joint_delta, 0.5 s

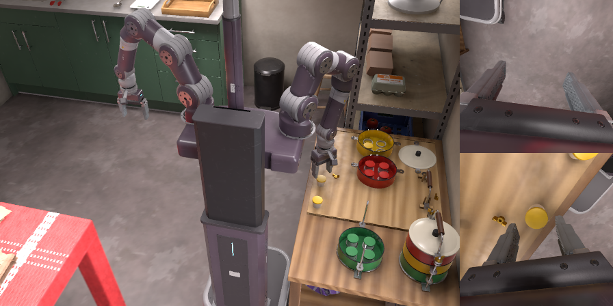R joints 39 22 85 90 0 -17 -80, 184 -289 82, 1 -1 -100, -66 75 -1, 60. L joints 72 24 28 103 0 25 -72, 173 529 266, 0 0 -100, 0 100 0, 94. Torso joints 883. Base. Camera -1183 -337 1396, 71 23 -67, 27 -96 -5

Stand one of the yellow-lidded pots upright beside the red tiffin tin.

R506619481430500470494500 L500504493505500499499500 B500500500
